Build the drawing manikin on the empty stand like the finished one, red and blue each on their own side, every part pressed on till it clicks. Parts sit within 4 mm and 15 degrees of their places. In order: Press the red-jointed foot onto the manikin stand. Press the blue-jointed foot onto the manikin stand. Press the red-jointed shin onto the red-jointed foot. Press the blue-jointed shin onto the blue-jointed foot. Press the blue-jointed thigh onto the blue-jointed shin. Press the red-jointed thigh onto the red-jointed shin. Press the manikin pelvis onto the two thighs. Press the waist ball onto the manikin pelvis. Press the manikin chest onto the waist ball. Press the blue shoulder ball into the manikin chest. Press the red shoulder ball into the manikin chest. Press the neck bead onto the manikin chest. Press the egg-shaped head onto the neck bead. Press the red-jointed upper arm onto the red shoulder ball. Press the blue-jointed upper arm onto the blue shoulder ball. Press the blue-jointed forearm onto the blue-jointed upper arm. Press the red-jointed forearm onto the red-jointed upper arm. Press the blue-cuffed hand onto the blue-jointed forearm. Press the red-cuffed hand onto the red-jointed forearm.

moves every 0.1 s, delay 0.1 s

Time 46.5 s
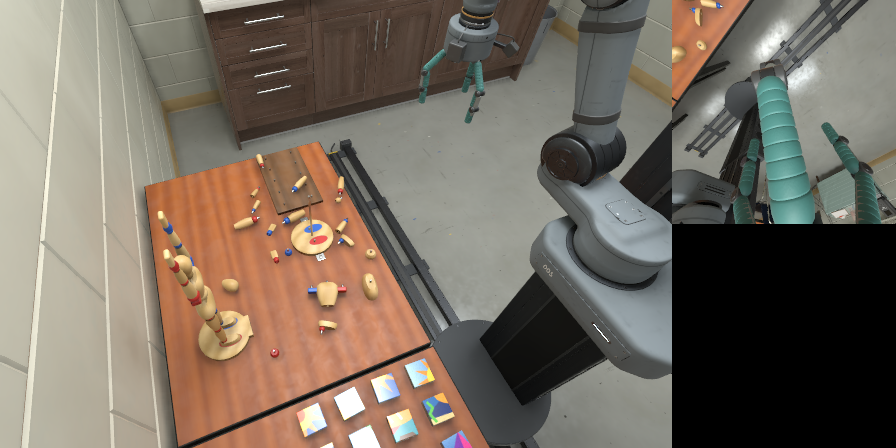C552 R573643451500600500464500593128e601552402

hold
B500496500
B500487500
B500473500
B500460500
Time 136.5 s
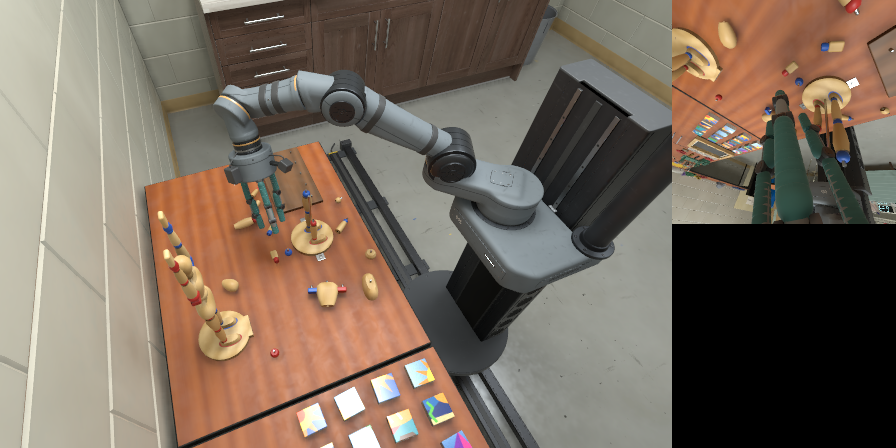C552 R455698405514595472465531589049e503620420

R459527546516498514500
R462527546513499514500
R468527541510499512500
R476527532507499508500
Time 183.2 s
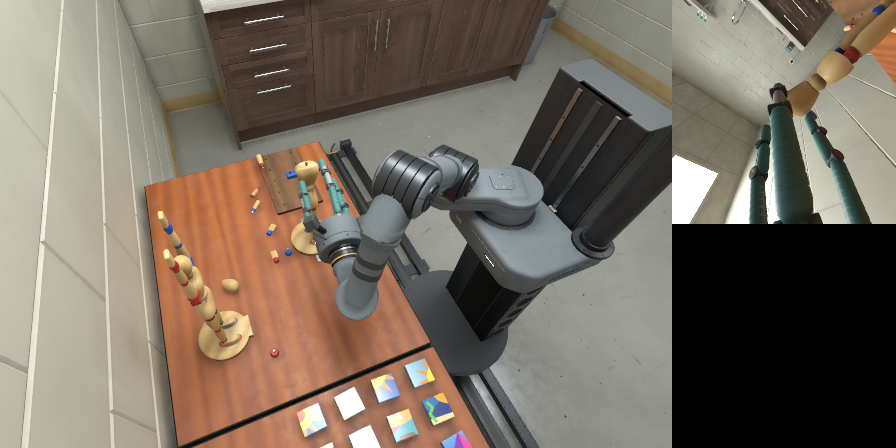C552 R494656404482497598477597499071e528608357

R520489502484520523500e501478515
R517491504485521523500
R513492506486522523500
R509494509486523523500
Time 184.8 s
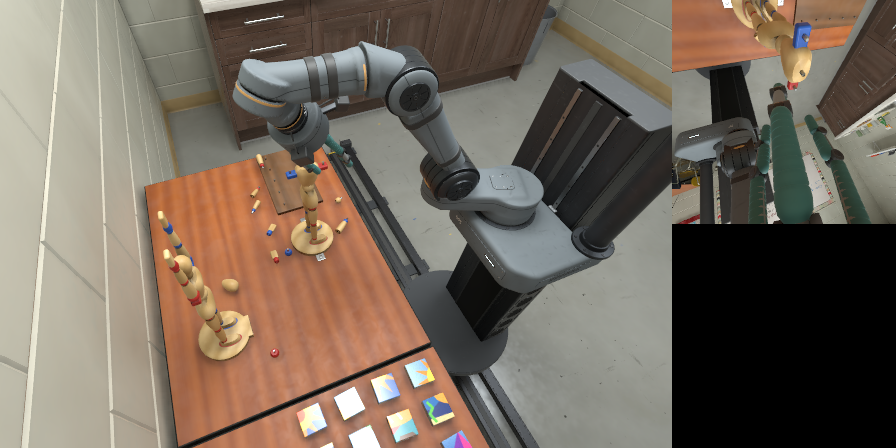C552 R496647410532588534420507559071e530590397

R480492504489527520500
R480492506489526519500
R480494508489524518500
R484502507491520515500
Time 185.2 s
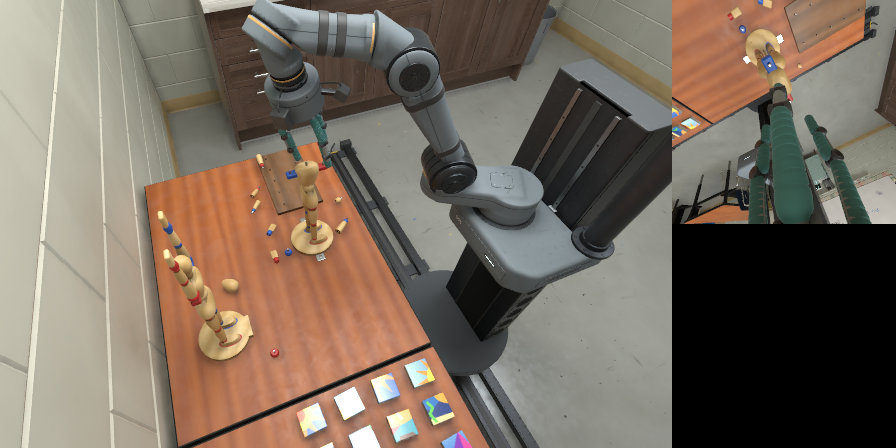C552 R488644413514599510449499586071e535588408

R488508505493514512500
R493511502496508507500
R498510501
R500507500
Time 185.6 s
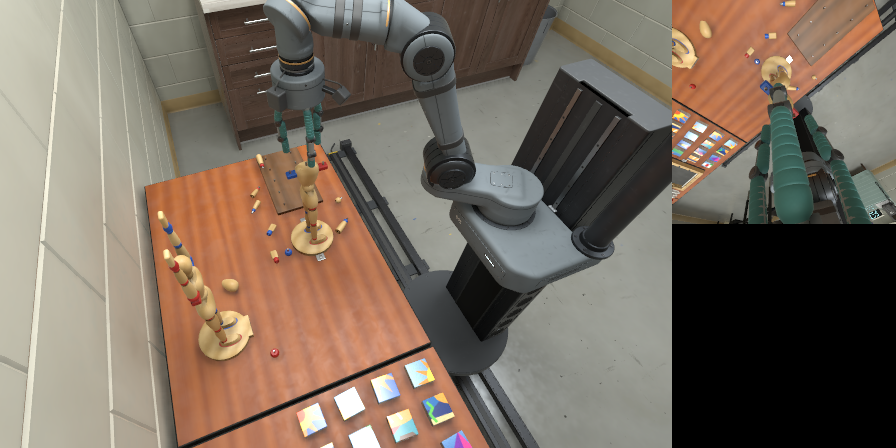C552 R483647415500600500466500594071e540586412

R500504500
hold
hold
hold
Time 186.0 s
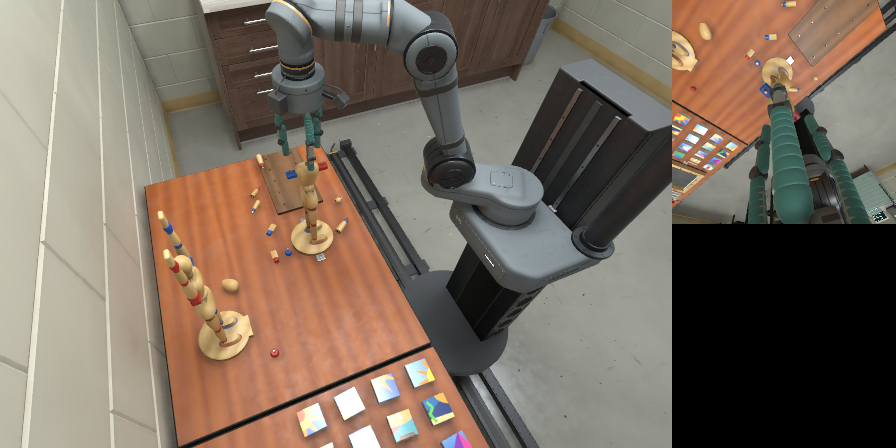C552 R483648415500600500466500594071e541586412

R501508500499499500497
R501517500
R500524500
R500526499
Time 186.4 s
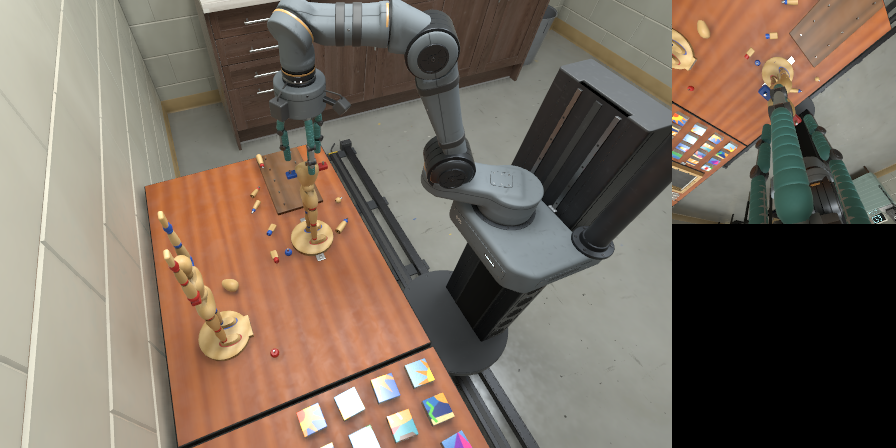C552 R483655415500600499465501594068e542585412

R500520499
R500512500
hold
hold
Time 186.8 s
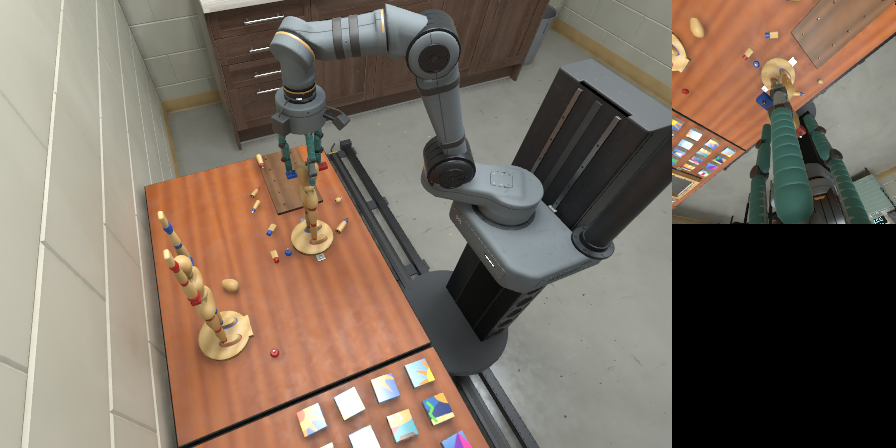C552 R483661415500600499465501594068e542585412

R500500500
hold
R500500500500500500460
R500500500500500500460
R500500500500500500460
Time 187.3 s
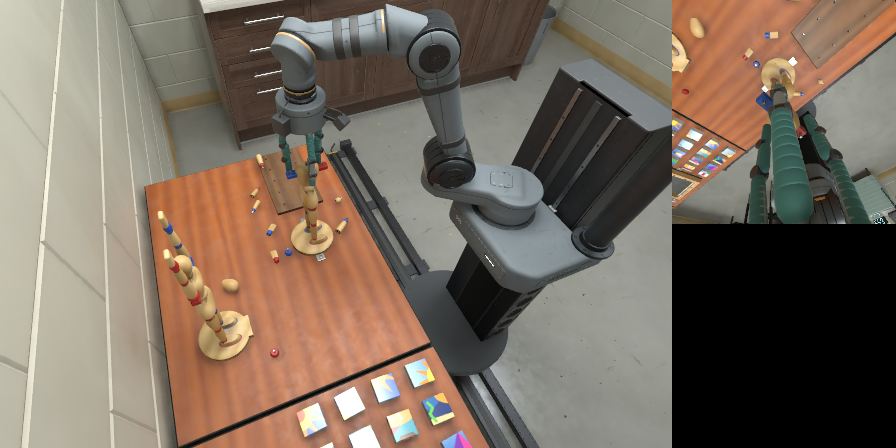C552 R483661415500600499465501594064e542585412

R500500500500500500460
R500500500500500500460
R500500500500500500460
R500500500500500500490
